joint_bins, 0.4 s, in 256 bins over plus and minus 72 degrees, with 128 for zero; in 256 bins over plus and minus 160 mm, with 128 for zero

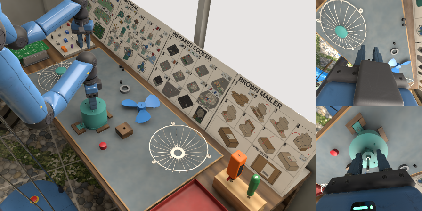R joints -31 9 86 0 -95 53, 435 2 124, 0 0 -100, 37 93 0, 42. L joints 9 24 80 0 -104 42, 573 289 209, -1 -1 -100, 77 -64 0, 24. Torso joints 824. Base. Camera -18 -973 1131, 46 55 -70, 78 -62 3

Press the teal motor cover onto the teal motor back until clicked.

128 129 141 128 114 128 114 128 128 127 128 128 128 66 128 128 128 128
